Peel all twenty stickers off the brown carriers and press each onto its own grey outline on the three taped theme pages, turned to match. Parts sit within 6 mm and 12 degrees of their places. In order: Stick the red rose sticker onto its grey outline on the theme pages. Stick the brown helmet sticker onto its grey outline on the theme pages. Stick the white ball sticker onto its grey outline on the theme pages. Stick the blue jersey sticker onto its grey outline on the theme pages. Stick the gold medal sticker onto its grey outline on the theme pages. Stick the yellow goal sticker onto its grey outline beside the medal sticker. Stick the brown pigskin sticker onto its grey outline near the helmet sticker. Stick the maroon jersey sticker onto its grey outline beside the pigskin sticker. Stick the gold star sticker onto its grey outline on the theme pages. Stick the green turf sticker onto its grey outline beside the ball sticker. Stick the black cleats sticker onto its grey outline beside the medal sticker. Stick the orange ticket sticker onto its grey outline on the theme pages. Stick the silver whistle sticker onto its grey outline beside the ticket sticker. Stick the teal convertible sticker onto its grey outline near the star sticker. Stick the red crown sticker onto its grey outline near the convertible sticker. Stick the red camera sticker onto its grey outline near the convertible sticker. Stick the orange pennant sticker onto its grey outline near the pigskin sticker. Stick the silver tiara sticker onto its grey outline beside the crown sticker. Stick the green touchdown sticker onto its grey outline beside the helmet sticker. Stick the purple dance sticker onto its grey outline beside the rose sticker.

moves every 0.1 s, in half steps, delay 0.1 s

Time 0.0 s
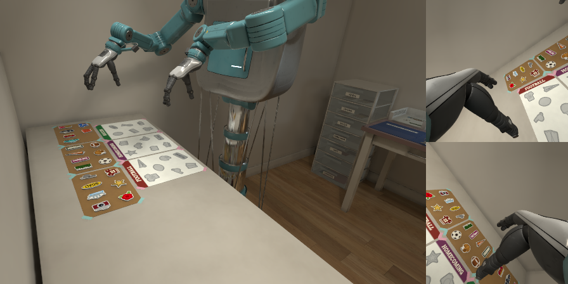C524 R398561514500600500435500424096t515488623i521606624m504606625e439525600 L478559473500600500565500576096t515512623i521394624m504394625e536499433

hold
B503501506
B510505521
B518509538
B524512548
B524512547
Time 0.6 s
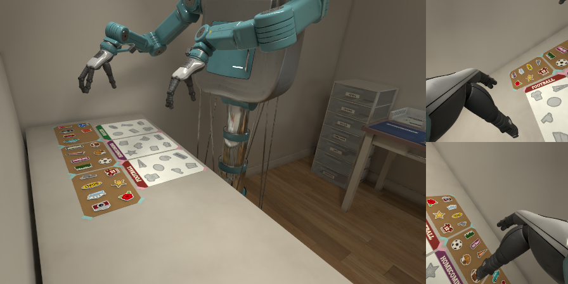C524 R399561492500600500443500418096t515488623i521606624m504606625e431525582 L483559460500600500557500582096t515512623i521394624m504394625e545499426

B518509535
B508504517
hold
hold
hold
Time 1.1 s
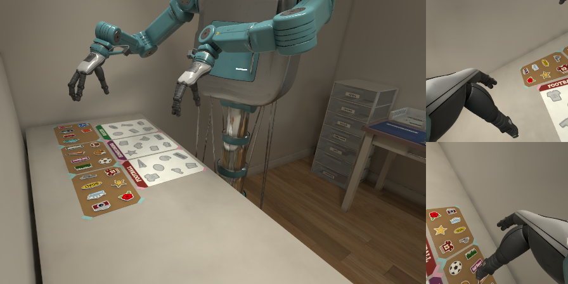C524 R401561478500600500449500414096t515488623i521606624m504606625e426525569 L487559451500600500551500586096t515512623i521394624m504394625e551499421

hold
hold
hold
hold
hold
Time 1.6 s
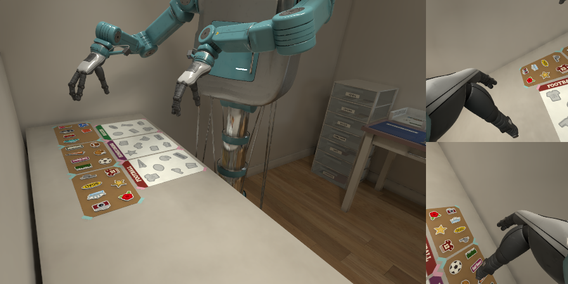C524 R401561478500600500449500414096t515488623i521606624m504606625e427525570 L486559451500600500551500586096t515512623i521394624m504394625e551499421

hold
hold
Li499500500m500513500
Li497500500m500539491
Li495500500m501556468
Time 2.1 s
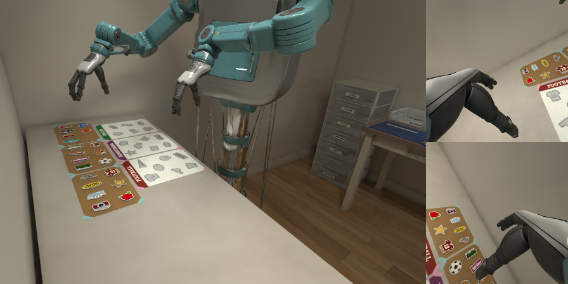C524 R401561478500600500449500414096t515488623i521606624m504606625e427525570 L486559451500600500551500586095t515512623i520394624m504410624e551499421

Li495500500m502546454
Lm502523460
hold
hold
hold
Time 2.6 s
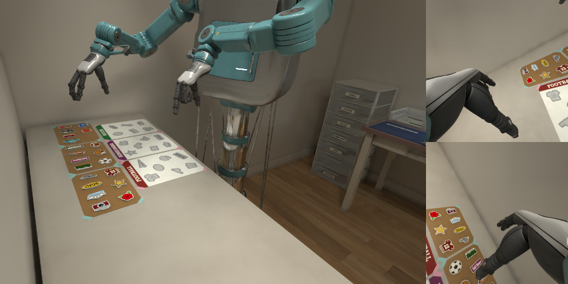C524 R401561478500600500449500414096t515488623i521606624m504606625e427525570 L486559451500600500551500586072t515512623i515395624m506456576e551499421

Lm500500499
Ri499500500m500490500
Ri497500500m500466493
Ri495500500m501445471
Ri495500500m502451457
Rm502473461
hold
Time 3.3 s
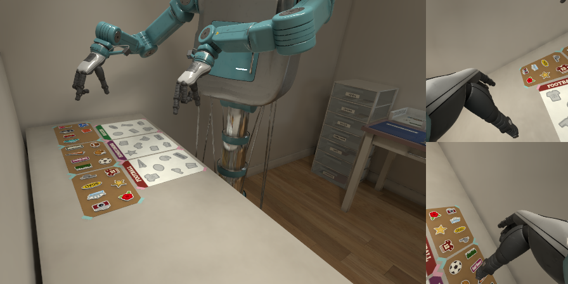C524 R401561478500600500449500414075t515488623i517605624m505552599e427525570 L486559451500600500551500586072t515512623i515395624m506456574e551499421

hold
Rm500500495
Rm500500496
R503500497500498500500t500502501i500492502 L502500494t500497501i500508502
R515496480500484500500t500508502i500486502 L514494471500504500500t500492502i500514502
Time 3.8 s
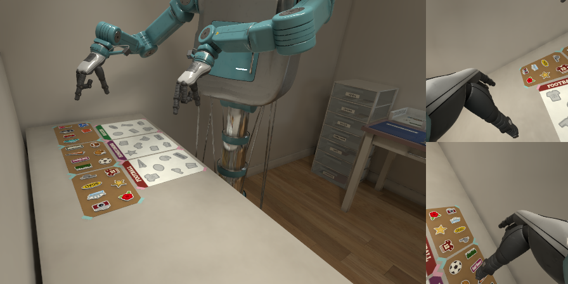C524 R401561478500600500449500414072t515488623i515605624m506544575e427525570 L486559451500600500551500586072t515512623i515395624m506456574e551499421

R531490460500466500500t500512501i500484497 L532488445500510500500t500489501i500516497
R550484437500448500500t500513501i500488494 L560482430500516500500t500488501i500512494
R564480421500434500500i500490486 L585478426500518500500t500491498i500510487e626456455
R569478416500428500500t500505499i501491485 L598476431500518500500t500491493i501510485e641452467
R568480416500428500500t500501497i500497492 L601476436500520500500t500489486i500503492e649456484
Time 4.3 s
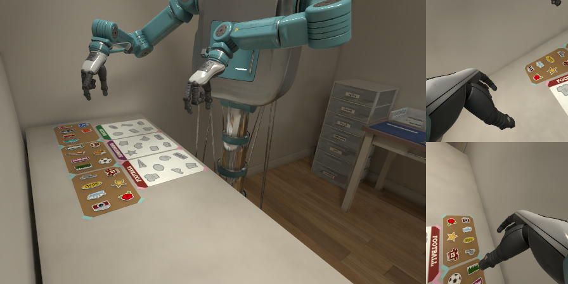C524 R411558466500600500483500401046t515503626i515584618m506544574e423524559 L499555437500600500560500580047t516498625i515416619m506456574e570493413

R568480416498428499500t500505493i500498495 L603476441500520500500t500489484i500503495e658458502
R568478414498428499500t500510486i500499498 L606476444501520498500t499496491e660458522
R568478416500428500500t501511487i500499500 L609476449501518498500t500497496i500500499e659464543
R567480417500430500500t501510498i501493498m500500499 L610476452500518500500t500496499i501504498m500500499e655470565
R557482429500440500500t499496503i500499500m500499500 L613478455500520500500t500498498i500501500m500501500
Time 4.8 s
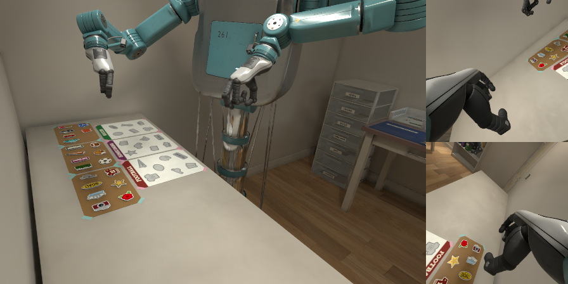C524 R429553443500600500548500413032t516514613i516578608m506544574e422523530 L527549421500600500574500568031t515486609i516422608m506456574e613482415

R545486444500452500500t500500494m500500501 L616476460501520498500t500496498i500504498m500500499
R530492464498466499500t499504496i500497499m500500499 L617476462501518498500t501500498i500499500m500500501
R519494477498480499500t499499497i500502500m500501500 L618476465500518500500
R508496490500492500500t499499500i500500499 L619476467500520500500t500501500
Rt501499496i500503500m500500501 L622476471501522498500t500501500e555516604
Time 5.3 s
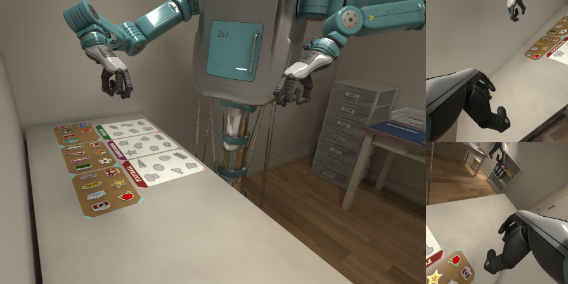C524 R440550429500600500579500439027t515517611i516574607m506544574e428516510 L558542411499600500584500554027t516482606i516424607m506456574e647480443

R500500500t501501496i500502500 L624478473501522498500e539518590
L619478476500520500500e527516575
L605480484501518498500e517510555
L587484492501514498500e510510539
L563490501501510498500
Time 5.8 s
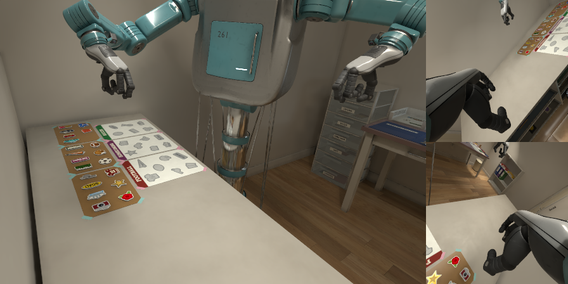C524 R441549429500600500579500439029t516516607i516578607m506544575e428516509 L589536404499600500592501538028t516483607i516424607m506456575e657483466

L542494508501508498500
L523498508
hold
hold
hold
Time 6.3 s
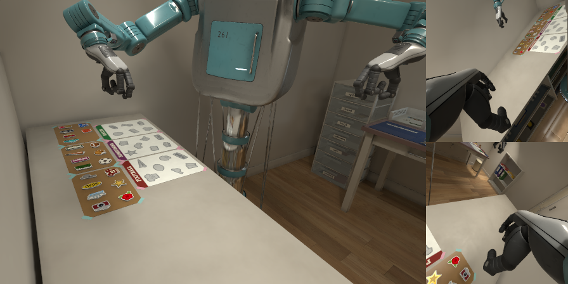C524 R441549429500600500579500439029t516516607i516578607m506544575e428516509 L600534405500600500595500533028t516483607i516424607m506456575e658485471

R500502500 L500502500
R500510500e503512499 L500508500e500496500
R500520500e503524497 L500518500e501496498
R500528500e503532499 L500528500e501502498
R498534499e501538498 L498534499e501510498
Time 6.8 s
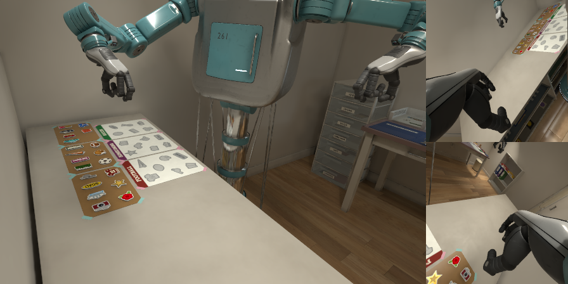C524 R441552429500600500579500439029t516516607i516578607m506544575e429519509 L600536405500600500594500533028t516483607i516424607m506456575e658484471

R500544500e501544498 L498542499e499518497
R500552500e500548500 L500550500e499520497
R500548500e500546500 L501548498e499524497
R500540500e498542499 L500540500e498526499
R500536500e497540497 L500536500e498526499
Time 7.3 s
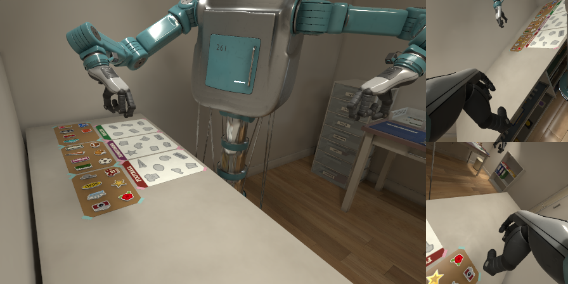C524 R441564429500600500579500439029t516516607i516578607m506544575e429530509 L600548405500600501595500533028t516483607i516424607m506456575e658489470

R498538499e497542497 L500540500e498528499
R500542500e496544499 L500542500e498530499
R500540500e496544499 L500538500e497530501
R500538500e497544497 L500536500e497530501
R500540500e497544497 L500540500e496530499
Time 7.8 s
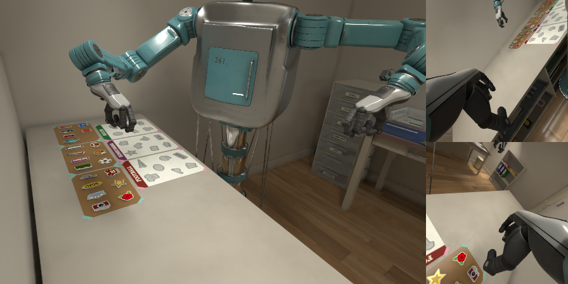C524 R441574429500600500579500439029t516516607i516578607m506544575e428542509 L599559404500600500594500533028t516483607i516424607m506456575e657497470

R500540500e496544499 L500542500e496532499
R500538500e496544499 L500540500e496532499
R500538500e495544496 L500538500e496530499
R500542500e494544498 L500540500e496532499
R500542500e494544498 L500540500e496532499
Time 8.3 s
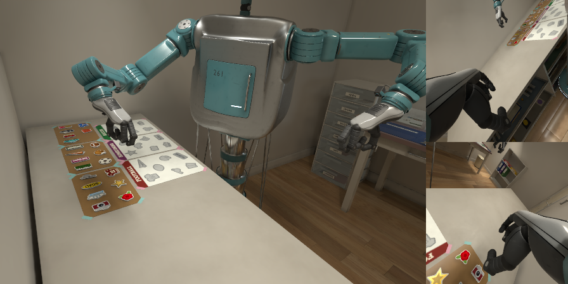C524 R441585429500600500579500439029t516516607i516578607m506544575e427554508 L599570405500600500595500533028t516483607i516424607m506456575e656505470

R500538500e495544496 L500538500e496532501
R500540500e495544496 L500540500e496532499
R500538500e494544498 L500538500e496530499
R500538500e494544498 L500538500e494530500
R500538500e492544497 L500540500e494532500
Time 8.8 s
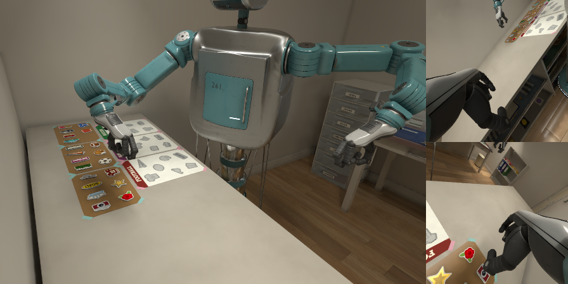C524 R441596429500600500579500439029t516516607i516578607m506544575e426566508 L599580404500600501594500533028t516483607i516424607m506456575e655513470

R500542500e492546497 L500542500e494534500
R500542500e492546497 L500542500e494534500
R500542500e494546498 L500540500e494532500
R500538500e492544497 L500538500e494530500
R500538500e492544497 L500540500e493532502
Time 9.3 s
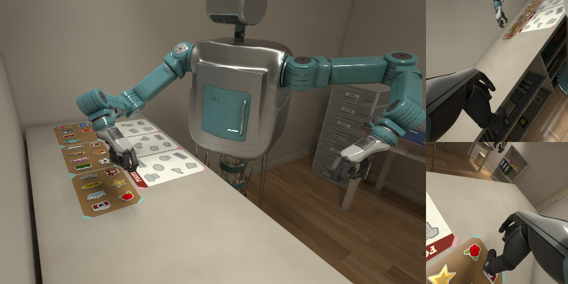C524 R441607428500600500579500439029t516516607i516578607m506544575e424579508 L599591404500600500595500533028t516483607i516424607m506456575e654522470

R500534500e491544497 L500536500e493532502
R500526500e489542496 L500528500e492532506
R500518500e491530497 L502518501e494522506
L500508500
hold
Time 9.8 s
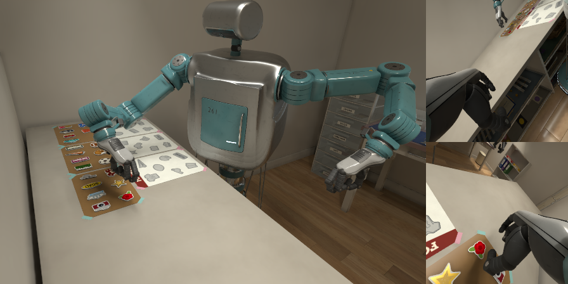C524 R441615428500600500579500439029t516516607i516578607m506544575e421590507 L599600404500600500594500533028t516483607i516424607m506456575e652530471

hold
hold
R500502500 L500502500
hold
R501508503
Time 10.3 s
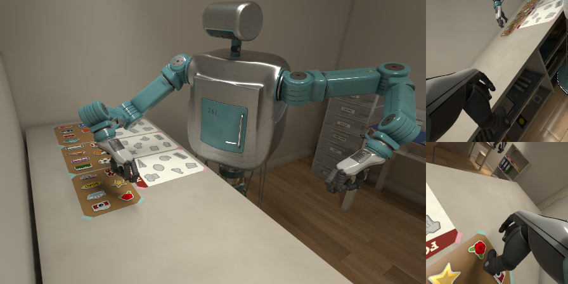C524 R441615429500600500579500439029t516516607i516578607m506544575e421590507 L600600405500600500594500533028t516483607i516424607m506456575e652530471

R501520503500498500500
R501532503
R502540501
R500536500
R500528500
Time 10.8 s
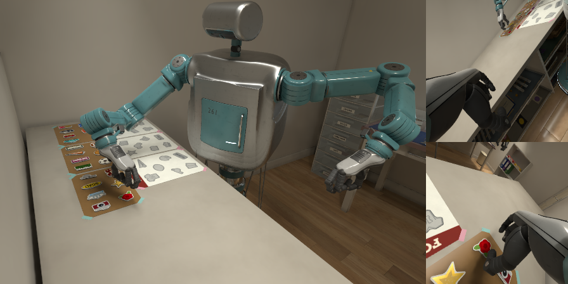C524 R441623429500600500580500440029t516516607i516578607m506544575e423592509 L600600405500600500594500533028t516483607i516424607m506456575e652530471

R500516500
R500506500
hold
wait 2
R499520502
R501538503
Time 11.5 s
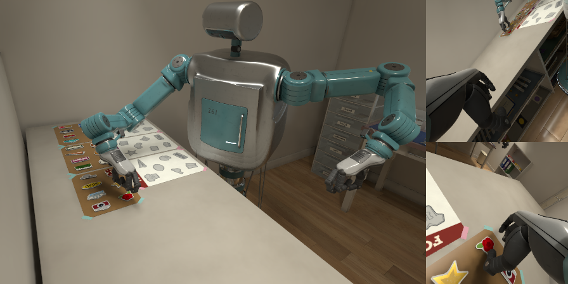C524 R441625429500600500580500440029t516516607i516578607m506544575e423593509 L600600405500600500594500533028t516483607i516424607m506456575e652530471

R502542501
R500534500
R500526500
R500518500
R500512500
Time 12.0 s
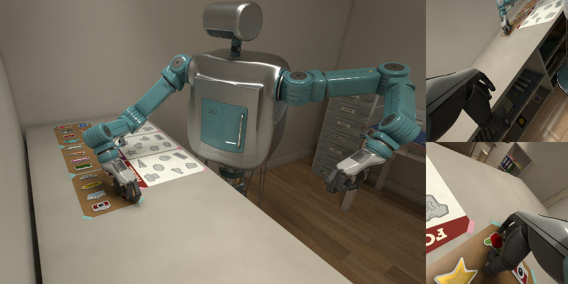C524 R441634429500600500580500440029t516516607i516578607m506544575e425596511 L600600405500600500595500533028t516483607i516424607m506456575e652530471

R500514500
R500514500500500500500
hold
Rt499499500i500500501
hold
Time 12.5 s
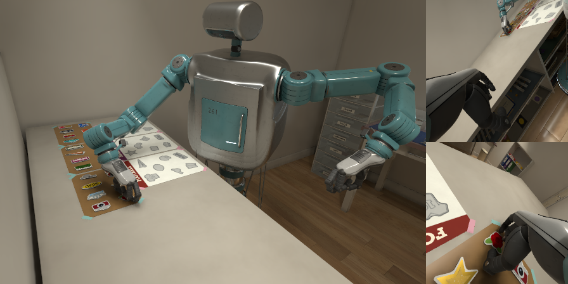C524 R441634429499600500580500440029t517516607i516578607m506544575e425596511 L600600405500600500595500533028t516483607i516424607m506456575e652530471

Rt498499500i499500501
R500508500i499500501
R500504500
R500502500
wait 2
Rt501505500i500495501
Ri501495500
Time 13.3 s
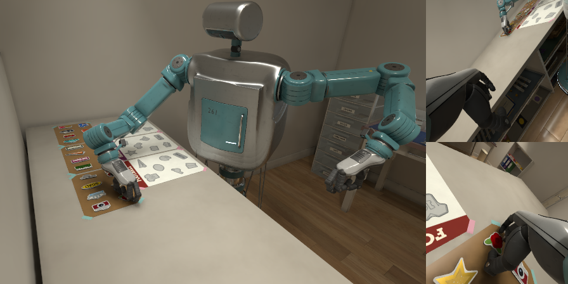C524 R441634429500600500580500440029t515516607i516577608m506544575e425596511 L600600405500600500594500533028t516483607i516424607m506456575e652530471

Ri501495500
Rt501498500i501495500
Ri500498500
Rt500502499i500497499m500500499
Rt501507498i501495498m500500497
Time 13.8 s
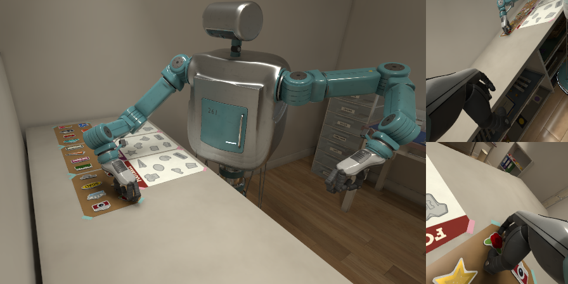C524 R441634429500600500580500440025t516517607i517571608m506544575e425596511 L600600405500600500594500533028t516483607i516424607m506456575e652530471

Rt501510498i501492497
R499500502m500500497
R499498502i501491497m500500497
R500496500m500500497
R500492500m500500497
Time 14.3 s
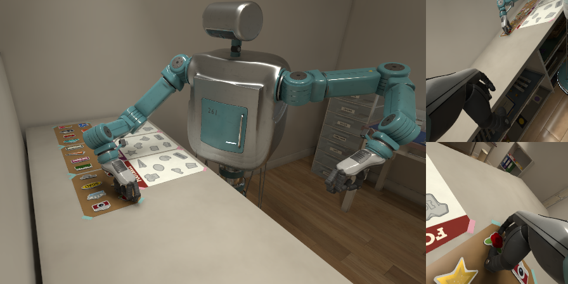C524 R441634429500600500580500440022t516520607i517571607m506544570e425596511 L600600405500600500594500533028t516483607i516424607m506456575e652530471

R500488500m500500497
R500484500t500509497i501490497m500500497
R499484515
R495486539500496500500m500500497
R493486569500492500500
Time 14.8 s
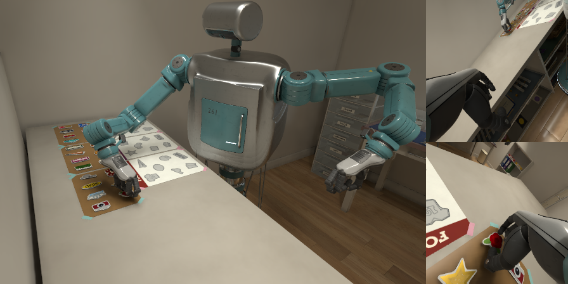C524 R441630432500600500580500440022t517520607i517571608m506544566e424595512 L600600405500600500594500533028t516483607i516424607m506456575e652530471

R488486595500492500500
R486488612500490500500m500501498
R487490616501488498500
R488490614501488498500
R488492614503490499500
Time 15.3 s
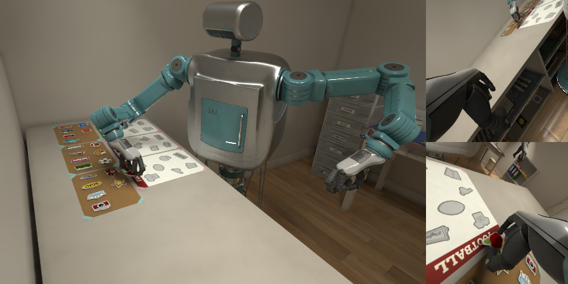C524 R438627459500600499585500448022t517520607i517571608m506545563e418594535 L600600405500600500595500533028t516483607i516424607m506456575e652530471

R487494616502490501500
R487496616500488500500
R489498611501488498500e497434605
R490500602503490499500e508440592
R489502598503490499500e533474581
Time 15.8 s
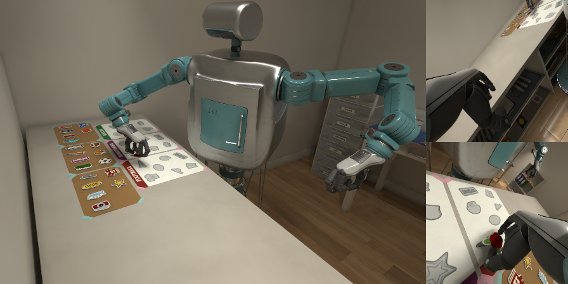C524 R435625489500600499590500456022t517520607i517571608m506545562e414580565 L600600405500600500594500533028t516483607i516424607m506456575e652530471

R489502604503490499500e558502582
R488504614502490501500e575508583
R486506618502490501500
R486508618502490501500
R487512616503488499500
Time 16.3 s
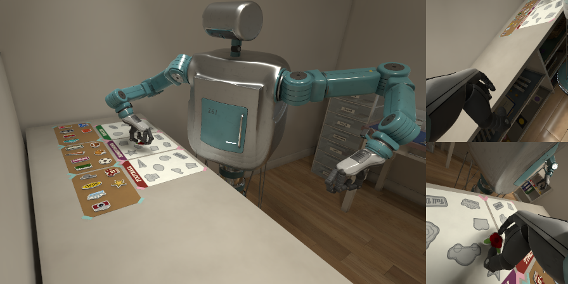C524 R431626518500600498594500465022t517520607i517571608m506545562e430577587 L600600405500600500594500533028t516483607i516424607m506456575e652530471

R488512612503490499500
R489512598504492501500
R492512578504492501500
R496512554
R497508533503498499500
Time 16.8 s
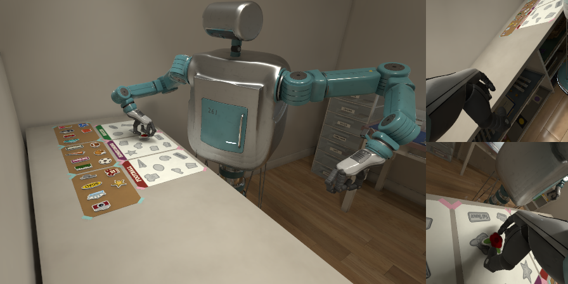C524 R428628543500600499596500473022t517520607i517571608m506545562e447575599 L600600405500600500594500533028t516483607i516424607m506456575e652530471

R499504515
R501502504
hold
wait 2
R500510500500498500500
R501518498
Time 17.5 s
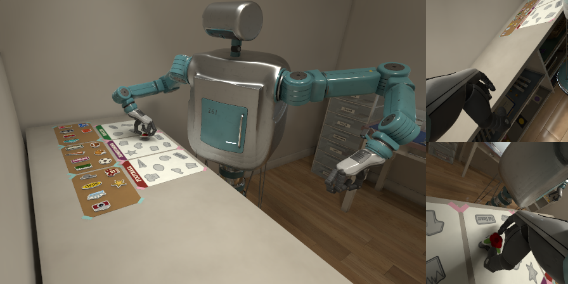C524 R428629546500600500596500474022t517520607i517571608m506545562e450574601 L600600405500600500594500533028t516483607i516424607m506456575e652530471

R501520498500498500500
R500518500
R500516500500498500500
R500512500
hold
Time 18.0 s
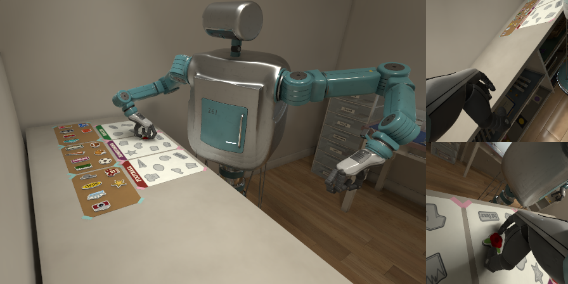C524 R428633546500600500597500476022t517521606i517571608m506545562e449575600 L600600405500600500595500533028t516483607i516424607m506456575e652530471

hold
Rt499506499i501492497
R500504500t500502499i501497499
Rt500499500i500501500
R501502498t500498500i500501500
R501494498t498497500i499502500
R500486500t499497500i500502500
R495484502i500504500m500500501
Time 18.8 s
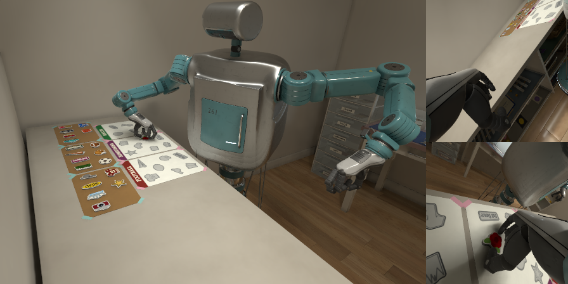C524 R428633546500600500597500476025t516519606i516574608m506545562e449575600 L600600405500600500594500533028t516483607i516424607m506456575e652530471

R488488504i500503500m500499505
R468496508t500499500m500499506
R452506511m500500506
R465512509m500500506
R488514504m500500505
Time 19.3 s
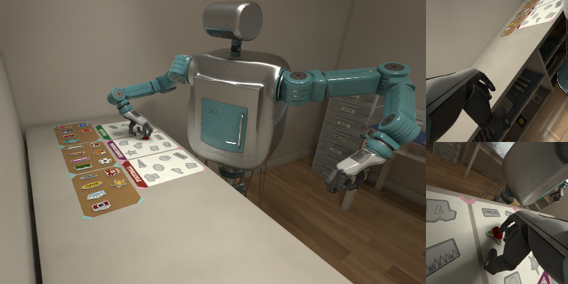C524 R421632548500600500597500476028t516518606i516577608m506544569e446574599 L600600405500600500594500533028t516483607i516424607m506456575e652530471

Rm500499504
Rm500500502
Rm500500501
hold
Rt500498501i499502501
R499492502
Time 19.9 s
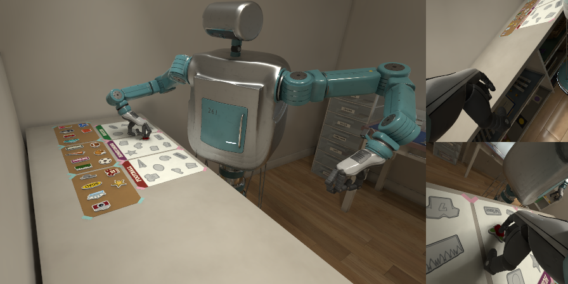C524 R421633548501600500597499476028t516518606i516577607m506544574e445575598 L600600405500600500594500533028t516483607i516424607m506456575e652530471

R497480497499498502500
R487474476499488502500
R472476454500474500500
R452478430500458500500e386452445
R443480414500448500500e363424420
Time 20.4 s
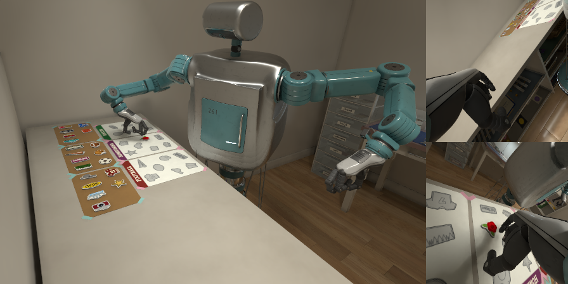C524 R416627542500600500599500489030t516516607i516579608m506544574e438573595 L600600405500600500594500533028t516483607i516424607m506456575e652530471

R449486416500452500500e379422409
R455492429500460500500e403414407
R458494437498462499500
R459496441499464502500
R458500443499466502500
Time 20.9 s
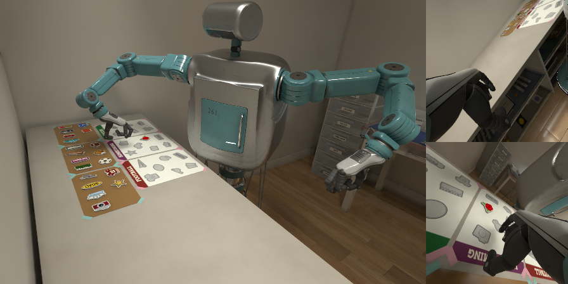C524 R403625522501600500595499530030t516516607i516579608m506544574e407549570 L600600405500600500594500533028t516483607i516424607m506456575e652530471

R460504444499468502500
R461508442497466501500
R462512440498464499500
R468512446500470500500
R479512463499480502500
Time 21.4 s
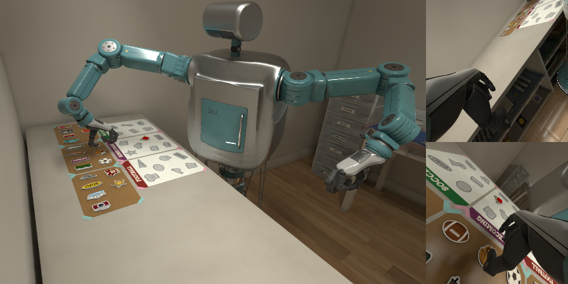C524 R393627506501600500581500558030t516516607i516579608m506544574e399534538 L600600405500600500594500533028t516483607i516424607m506456575e652530471

R488508481499488502500
hold
hold
R500500500500500500500
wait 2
R501510503
